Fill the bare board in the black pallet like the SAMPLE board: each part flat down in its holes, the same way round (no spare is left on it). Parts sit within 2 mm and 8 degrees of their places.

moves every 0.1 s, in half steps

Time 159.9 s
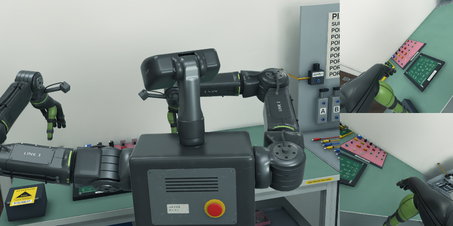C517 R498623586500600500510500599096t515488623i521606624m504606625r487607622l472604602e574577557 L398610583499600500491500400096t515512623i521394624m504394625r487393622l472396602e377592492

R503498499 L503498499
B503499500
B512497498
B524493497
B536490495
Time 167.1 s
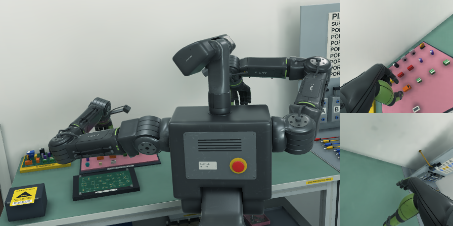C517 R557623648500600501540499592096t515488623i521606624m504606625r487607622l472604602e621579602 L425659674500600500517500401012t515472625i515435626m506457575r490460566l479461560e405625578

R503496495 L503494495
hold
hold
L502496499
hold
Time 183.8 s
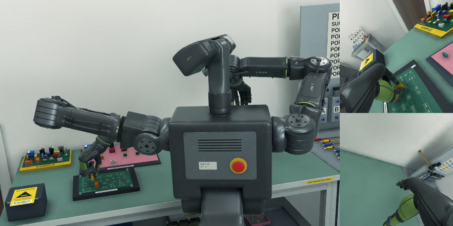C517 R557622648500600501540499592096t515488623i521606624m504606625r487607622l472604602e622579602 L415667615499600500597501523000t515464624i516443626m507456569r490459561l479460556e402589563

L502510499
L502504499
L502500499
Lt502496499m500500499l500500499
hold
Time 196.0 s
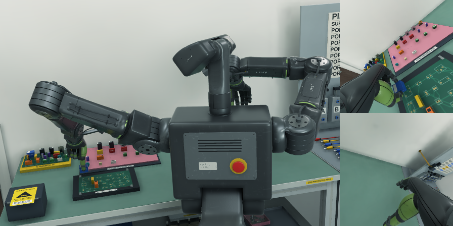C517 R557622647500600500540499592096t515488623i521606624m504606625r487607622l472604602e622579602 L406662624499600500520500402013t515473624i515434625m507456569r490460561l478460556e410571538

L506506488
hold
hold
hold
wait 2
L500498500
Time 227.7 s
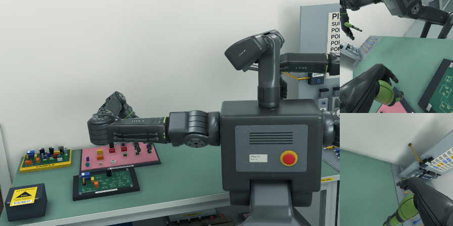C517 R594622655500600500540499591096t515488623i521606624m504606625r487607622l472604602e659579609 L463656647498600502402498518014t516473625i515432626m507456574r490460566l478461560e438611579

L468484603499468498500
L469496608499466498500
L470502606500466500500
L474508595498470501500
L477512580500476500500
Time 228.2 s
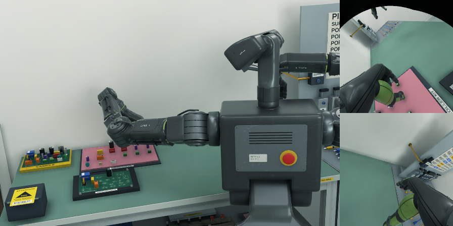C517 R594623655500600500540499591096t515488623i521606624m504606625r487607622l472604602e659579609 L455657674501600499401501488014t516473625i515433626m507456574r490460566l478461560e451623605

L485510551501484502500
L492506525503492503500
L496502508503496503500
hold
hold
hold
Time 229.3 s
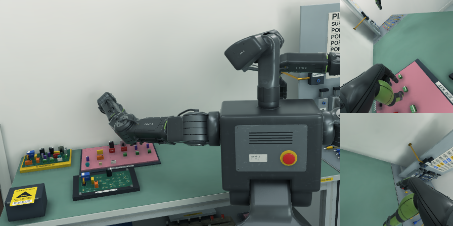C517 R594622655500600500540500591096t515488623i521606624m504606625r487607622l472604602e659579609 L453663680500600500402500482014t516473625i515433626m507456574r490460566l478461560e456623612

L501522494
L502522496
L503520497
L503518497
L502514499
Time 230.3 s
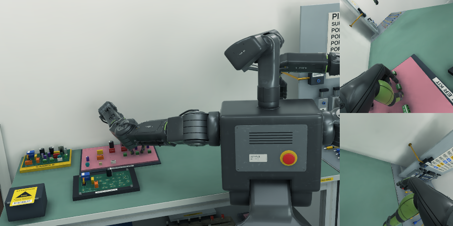C517 R594622655500600500540500591096t515488623i521606624m504606625r487607622l472604602e659579609 L453672679500600500402500482014t516473625i515433626m507456574r490460566l478461560e456627611

hold
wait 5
Lt499494500i500507500
hold
Lt500495500i501508500
Lt500494500i501508500
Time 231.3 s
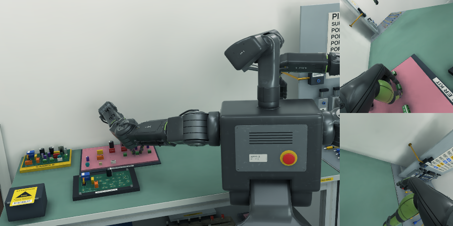C517 R594622655500600500540500591096t515488623i521606624m504606625r487607622l472604602e659579609 L453672679500600500402500482005t515468625i516440626m507456574r490460566l478461560e457627611

hold
Lt501495499i501506498l501499499
L502496496t501495498i501506497m500500497r500499498l501499498
Lr500500497l501500497
L500488497i501505498m500500497r500500497l500500497
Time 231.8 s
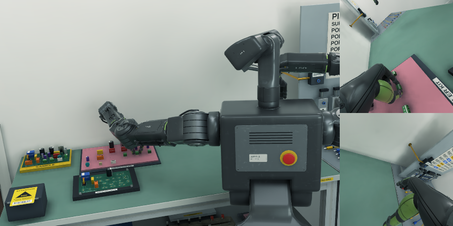C517 R594623655500600500540500591096t515488623i521606624m504606625r487607622l472604602e659579609 L453672679500600500402500482004t515468625i516441626m507456571r490460564l479461557e456627611

L502480499m500500497r500500497
L502462496
L501438489
L496430470e470476473
L489444442
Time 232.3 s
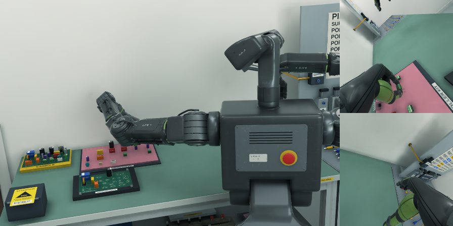C517 R594623655500600500540500591096t515488623i521606624m504606625r487607622l472604602e659579609 L452660675500600500402500482004t515468625i516441626m507456569r490460561l478461556e453623608

L481468413
L473486390499498498500
L472494376
L475494376
L476494378502498499500e484344387
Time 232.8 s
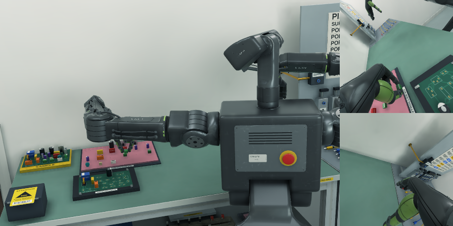C517 R594622655500600500540500592096t515488623i521606624m504606625r487607622l472604602e659579609 L445657646499600500402499482004t515468625i516441626m507456569r490460561l478461556e437607576

L475496376e504368407
L472498373e515404411
L471500375499498498500e515444413
L470506380e514476412
L474512392e512492423
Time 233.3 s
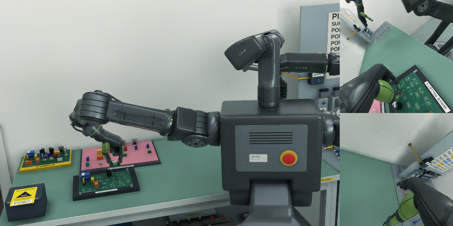C517 R594622655500600500540500591096t515488623i521606624m504606625r487607622l472604602e659579609 L439657617500600500402500480004t515468625i516441626m507456569r490460561l478461556e440584552

L482514417500500500500e509502441
L491510451e504508463
L498506478e500508484
L499502493
hold
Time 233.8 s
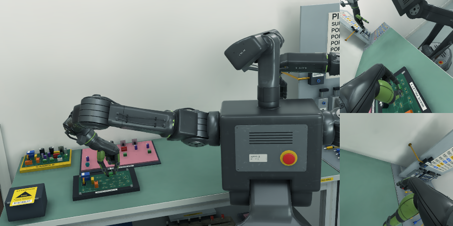C517 R594622655500600500540499591096t515488623i521606624m504606625r487607622l472604602e659579609 L436660604500600500402500480004t515468625i516441626m507456569r490460561l478461556e442584542

hold
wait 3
L501498502
hold
hold
hold
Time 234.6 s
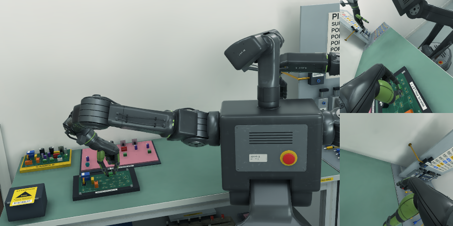C517 R594622655500600500540499591096t515488623i521606624m504606625r487607622l472604602e659579609 L435661604500600500402500480004t515468625i516441626m507456569r490460561l478461556e442585543

L503506500501498502500
L504516502
L504522502500498503500
L504522502501498504500
L504522502
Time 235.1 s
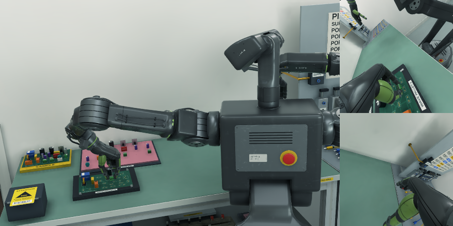C517 R594622655500600500540499591096t515488623i521606624m504606625r487607622l472604602e659579609 L436665605498600501402498478004t515468625i516441626m507456569r490460561l478461556e441586543

L504518499
L502516499
L502512499
L502508499
L503504500
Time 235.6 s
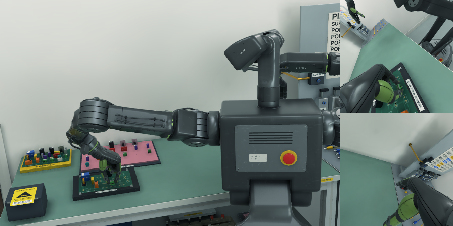C517 R594622655500600500540499591096t515488623i521606624m504606625r487607622l472604602e659579609 L436670605498600501402498478004t515468625i516441626m507456569r490460561l478461556e441587544

hold
hold
L502498499
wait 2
L502498499
L502500499
hold
L502502499
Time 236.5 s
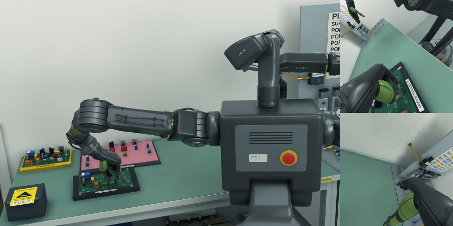C517 R594622655500600500540499591096t515488623i521606624m504606625r487607622l472604602e659579609 L436670605498600501402498478004t515468625i516441626m507456569r490460561l478461556e440587544

L502502499
L503502500
L503502500
L502502499
L502502499
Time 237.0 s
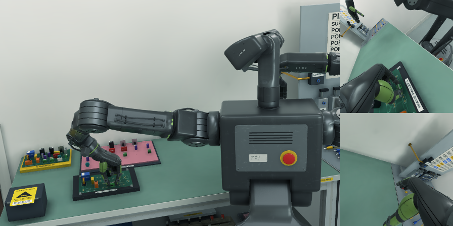C517 R594622655500600500540499591096t515488623i521606624m504606625r487607622l472604602e659579609 L436672605498600501402498478004t515468625i516441626m507456569r490460561l478461556e440588544

hold
hold
hold
Lt501497499i500502499
Lt500499500i500501500
Lt500502500i500498500
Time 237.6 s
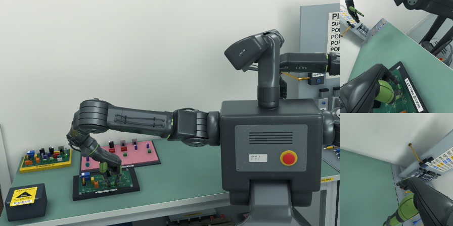C517 R594622655500600500540499591096t515488623i521606624m504606625r487607622l472604602e659579609 L436672605498600501402498478005t515468625i516441626m507456569r490460561l478461556e440588545

Lt500504500i500496500
Lt500506500i499493500m500500501r500500501l500500501
Lt500503500i499495500m500500502r500500502l500500502
hold
Lt500499500m500500502r500500502l500500502
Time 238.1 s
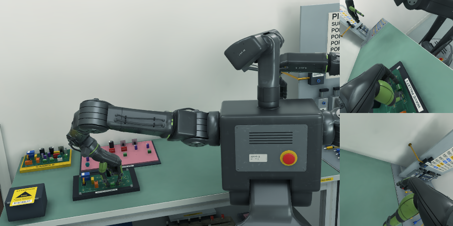C517 R594622655500600500540499591096t515488623i521606624m504606625r487607622l472604602e659579609 L436672605498600501402498478013t515473625i515434626m507456571r490460563l478461558e440588545

Lm500500502r500500502
Lm500500502r500500502e497522490
Lm499500502l501500501e496534483
Lr500500501e496538483
L502496499m500500501e496538485
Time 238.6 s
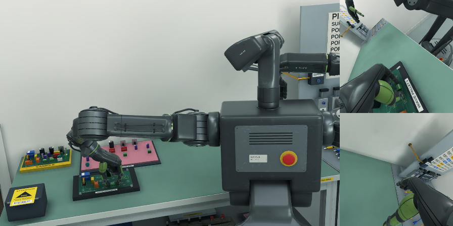C517 R594622655500600500540499591096t515488623i521606624m504606625r487607622l472604602e659579609 L436672605498600501402498478012t515472625i515434626m506456573r490460566l479461559e440593541

Lm500500501e497538484
Le497536490
L503498500500502500500e498536491
Le500538490
L502494499e499536493
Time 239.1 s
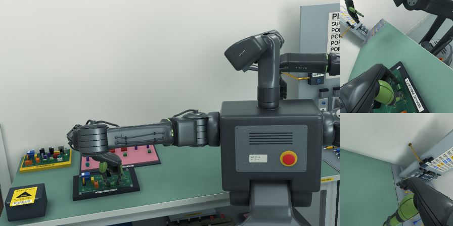C517 R594623655500600500540500591096t515488623i521606624m504606625r487607622l472604602e659579609 L436672605498600501402498479012t515472625i515434626m506456574r490460566l479461559e439603538

L502482499e501518494
L503470500500498500500
L501450502500496500500
L498442507499488498500
L494458518499470498500
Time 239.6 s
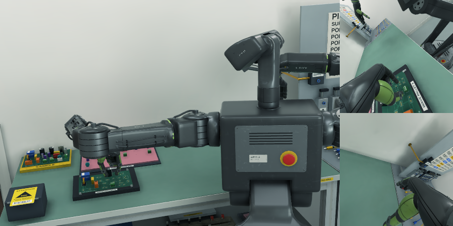C517 R594622655500600500540499591096t515488623i521606624m504606625r487607622l472604602e659579609 L435662606498600501404499472012t515472625i515434626m506456574r490460566l479461559e440604536

L493478529500450500500
L489490537500436500500
L485496543500426500500
L482498545500422500500
L484498544501422502500
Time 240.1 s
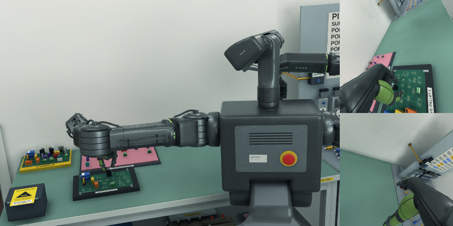C517 R594622655500600500540499591096t515488623i521606624m504606625r487607622l472604602e659579609 L431660617499600499440498420012t515472625i515434626m506456574r490460566l479461559e441602532

L484498544501422502500
L485498545501422502500
L485498545501422502500
L484500544501422502500
L486500540501432502500e502442537
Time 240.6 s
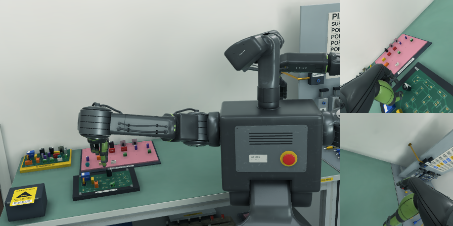C517 R594622655500600501540499591096t515488623i521606624m504606625r487607622l472604602e659579609 L426660628499600498507498400012t515472625i515434626m506456574r490460566l479461559e443589535

L490498536503440500500e501452543
L492498535503442500500e498468542
L491500533500440500500e491496540
L489498534500438500500e484520541
L486498540500432500500
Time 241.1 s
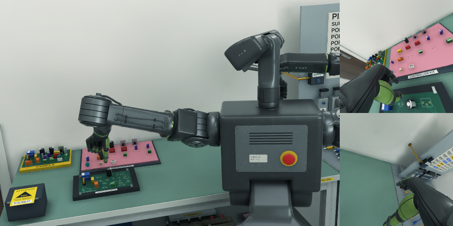C517 R594622655500600500540499591096t515488623i521606624m504606625r487607622l472604602e659579609 L423660638500600499558499419012t515472625i515434626m506456574r490460566l479461559e441585546

L483498542501424502500
L484498544500422503500
L485498545500420503500
L485502545500420500500
L485506543500422500500
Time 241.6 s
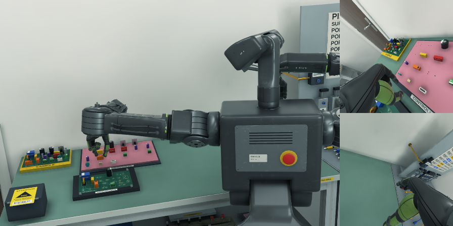C517 R594622655500600500540499591096t515488623i521606624m504606625r487607622l472604602e659579609 L418660651501600500597499477012t515472625i515434626m506456574r490460566l479461559e437599566

L489512537498430501500
L491518530498440501500
L494516521498458501500
L498510510498478501500
L501502502500490500500
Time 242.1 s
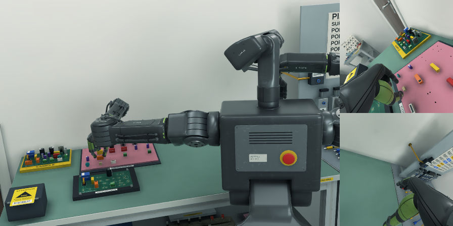C517 R594623655500600500540500591096t515488623i521606624m504606625r487607622l472604602e659579609 L416664657500600500598500517012t515472625i515434626m506456574r490460566l479461559e440615584

L502498499
hold
hold
L502506499
L502514499
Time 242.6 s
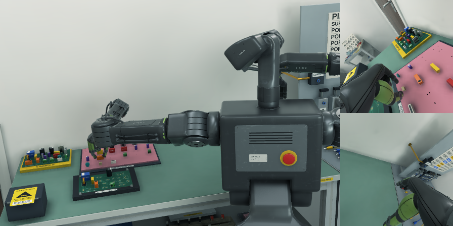C517 R594622655500600500540500591096t515488623i521606624m504606625r487607622l472604602e659579609 L416665657500600500598500518012t515472625i515434626m506456574r490460566l479461559e440615585

L502518499
L502518499
L500518497
L500516497
L502514499
